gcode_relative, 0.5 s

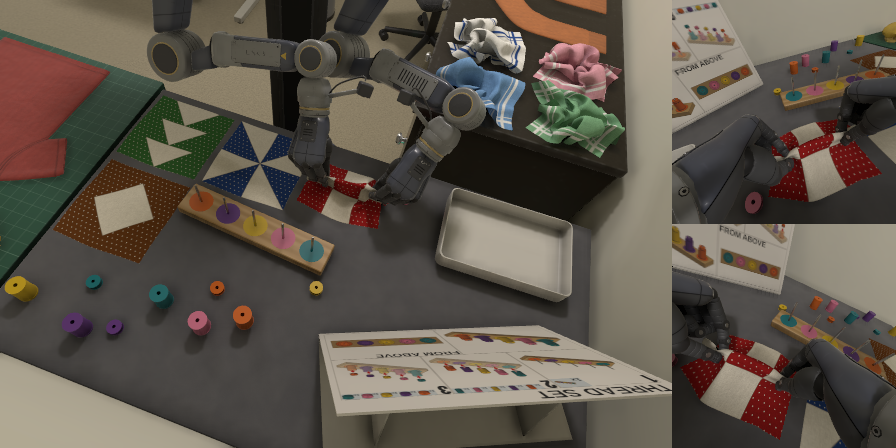R 421 84 30, 10 27 -96, 94 -34 0, 0, tips 14 44 125, 16 55 127, 6 45 63, -10 43 56, -22 42 51. L 457 188 38, -15 -43 -89, -94 33 0, 0, tips 16 -39 123, 17 -53 124, 7 -45 63, -10 -43 56, -22 -42 51. Base. Camera 932 43 740, -49 8 -87, 0 100 9

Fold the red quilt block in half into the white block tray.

T1 G91 G1 X-1.0 Y-0.3 Z34.2 A2.4 B-1.1 C0.1 S0.0
T1 M100 (thumb) -1.0 -10.1 6.0
T1 M100 (index) -2.0 10.0 7.0
T1 M100 (middle) 0.0 0.0 -0.5
T1 M100 (little) -0.9 0.9 -0.4
T2 G91 G1 X0.5 Y-0.5 Z24.3 A1.6 B-0.5 C0.0 S0.0
